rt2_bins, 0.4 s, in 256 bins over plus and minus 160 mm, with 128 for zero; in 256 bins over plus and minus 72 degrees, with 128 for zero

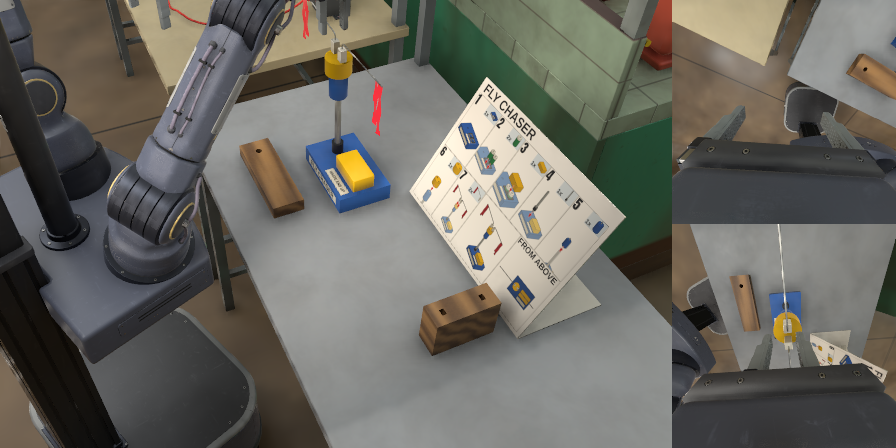R 562 -101 355, 0 -1 -100, 94 -34 0, 34. L 381 280 292, 0 0 -100, 0 -100 0, 110. Base. Camera -291 -984 1109, 48 49 -73, 72 -69 1

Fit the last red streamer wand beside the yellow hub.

0 86 120 156 128 128 128 177 128 128 128 128 128 128 0 128 128 128
